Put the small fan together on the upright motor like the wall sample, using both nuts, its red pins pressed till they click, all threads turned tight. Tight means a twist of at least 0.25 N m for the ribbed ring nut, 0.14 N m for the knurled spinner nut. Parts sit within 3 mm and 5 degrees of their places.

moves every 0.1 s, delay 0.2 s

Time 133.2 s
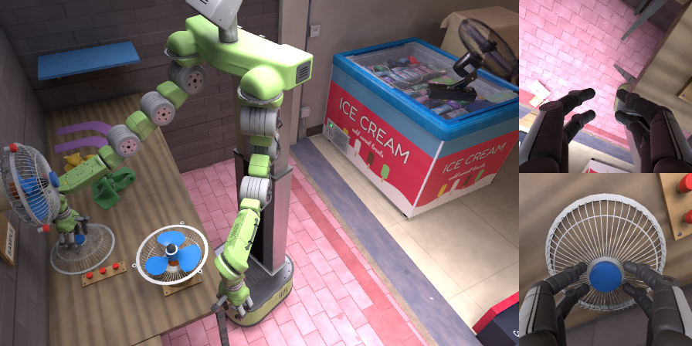C542 R316783458500600500501500400051t519467646i518533647m482534646r482467647e373694504 L479767381500600500422500562030t518523647i518477647m482477646r482523647e494711457

Rt500512500i500488500m500488500r500512500
Rt500510500i500488500m500488500r500511500
Rt500503499i500495498m500495498r500506498
R502501502t500508496i500487495m500487495r500513495
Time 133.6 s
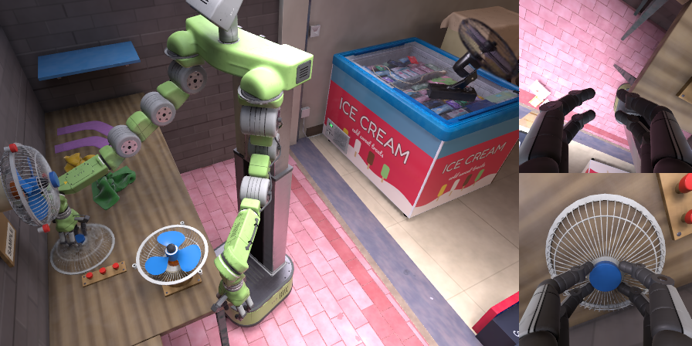C542 R315782458500600500501500400035t519476648i518527648m482526648r482474648e373695504 L479768381500600500422500562030t518523647i518477647m482477646r482523647e494711457

Rt500513494i500479492m500480492r500521492
Rt500514495i500478492m500479492r500522492
hold
hold
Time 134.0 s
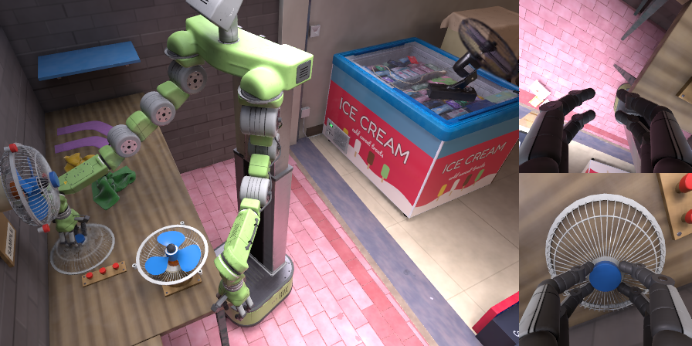C542 R315782458500600500501500400033t519478646i518527647m482526647r482474647e373694504 L479768381500600500422500562030t518523647i518477647m482477646r482523647e494711457

R505489503t499512496
R510478505
R524471509
R539470514
R549470515
